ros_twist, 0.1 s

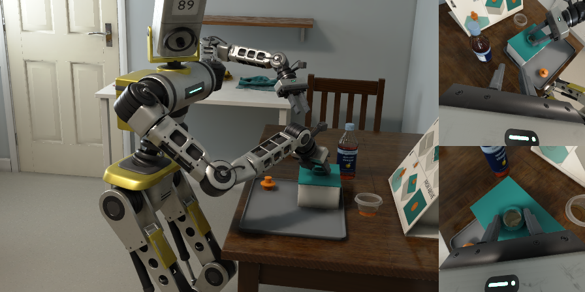R 451 205 104, 17 69 -70, 97 -24 1, 49. L 321 404 234, 60 -42 -68, -57 -82 1, 30. Base. Camera 886 -1437 736, -41 85 -32, 90 44 1

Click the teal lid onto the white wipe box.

right_twist: {linear: {x: -0.001, y: -0.010, z: -0.062}, angular: {x: 0.00, y: 0.00, z: 0.00}}
right_gripper: {position: 0.039}
left_twist: {linear: {x: 0.000, y: 0.000, z: 0.000}, angular: {x: 0.00, y: 0.00, z: 0.00}}
left_gripper: {position: 0.030}
cmd_vel: {linear: {x: 0.000, y: 0.000}, angular: {z: 0.00}}
